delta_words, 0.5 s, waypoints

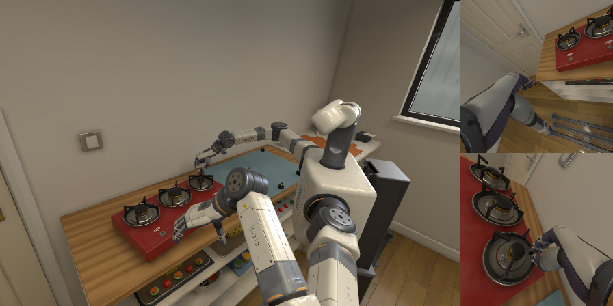R -117 617 1068, -13 99 -2, -99 -13 -11, 0, tips 16 40 123, 24 54 125, 6 54 125, -10 43 56, -22 42 51. L -45 463 450, 0 100 0, 98 0 -22, 96, tips 15 12 123, 21 -106 124, 4 -106 125, -13 -107 122, -28 -104 102. Base. Camera 754, 3 42 91, 100 -6 0

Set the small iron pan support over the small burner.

R left 2 down 12 away 4 tipnear 4t509551460i492469481m498472479r500500500l501499501 L right 0 B500500500
